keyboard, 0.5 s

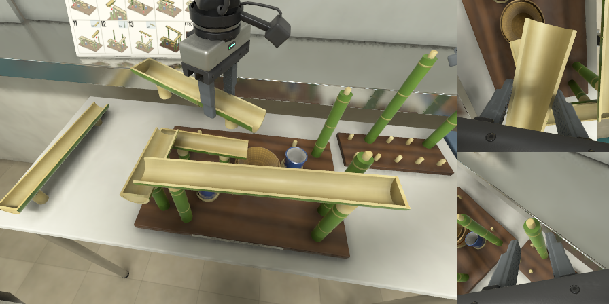R 443 218 411, -50 69 52, 72 0 69, 34. L -15 257 322, 0 100 0, -55 0 -84, 51. Base. Head 8 52. Camera 512, 0 78 62, 100 0 0

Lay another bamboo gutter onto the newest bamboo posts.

L> d106 r22 s36 e29 x10
